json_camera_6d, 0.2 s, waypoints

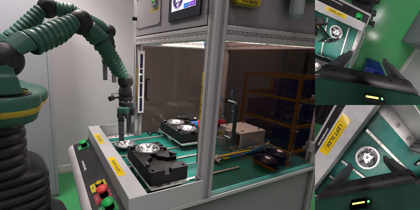R -157 143 1118, -3 98 21, 16 -20 97, 110. L -275 -148 1304, -4 98 21, -59 -19 79, 110. Base. Camera 460, 3 -98 -21
{"right": {"position": [-0.157, 0.143, 1.118], "rotation": [-0.986, -0.064, 0.152, 0.162, -0.204, 0.965], "gripper": 0.110}, "left": {"position": [-0.275, -0.148, 1.304], "rotation": [-0.810, 0.097, -0.579, -0.586, -0.193, 0.787], "gripper": 0.110}, "base": [0.000, 0.000, 0.000]}

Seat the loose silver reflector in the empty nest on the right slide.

{"right": {"position": [-0.160, 0.158, 1.121], "rotation": [-0.986, -0.065, 0.152, 0.162, -0.204, 0.966], "gripper": 0.110}, "left": {"position": [-0.274, -0.148, 1.304], "rotation": [-0.810, 0.097, -0.579, -0.586, -0.193, 0.787], "gripper": 0.110}, "base": [0.000, 0.000, 0.000]}
